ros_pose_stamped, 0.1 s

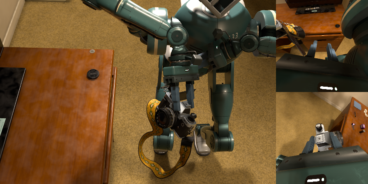R 441 -135 1063, 75 11 -65, 49 -76 43, 50. L 227 -92 1018, 3 -85 -53, -96 13 -25, 33. Camera 1077 -272 1923, -62 0 -78, -2 100 1
right_pose: {position: {x: 0.4410, y: -0.1355, z: 1.0634}, orientation: {x: 0.846, y: 0.335, z: 0.405, w: 0.093}}
right_gripper: {position: 0.0500}
left_pose: {position: {x: 0.2271, y: -0.0919, z: 1.0180}, orientation: {x: 0.530, y: -0.696, z: 0.394, w: 0.281}}
left_gripper: {position: 0.0330}

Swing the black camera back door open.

right_pose: {position: {x: 0.4406, y: -0.1358, z: 1.0649}, orientation: {x: 0.845, y: 0.336, z: 0.406, w: 0.096}}
right_gripper: {position: 0.0401}
left_pose: {position: {x: 0.2278, y: -0.0918, z: 1.0181}, orientation: {x: 0.530, y: -0.697, z: 0.393, w: 0.281}}
